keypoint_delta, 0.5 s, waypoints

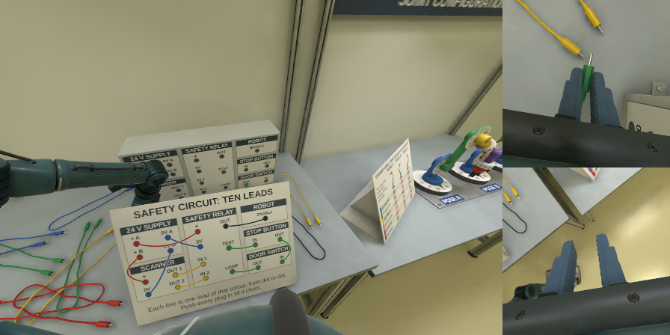R 462 224 151, 7 91 42, 99 0 -15, 24. L -398 517 389, -55 83 -9, -17 -1 99, 11. Base. Head 9 39. Camera 588, 0 62 78, 100 0 0

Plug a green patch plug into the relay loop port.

R500500500499499499499499499 L616490509516496564490495587 B500500500
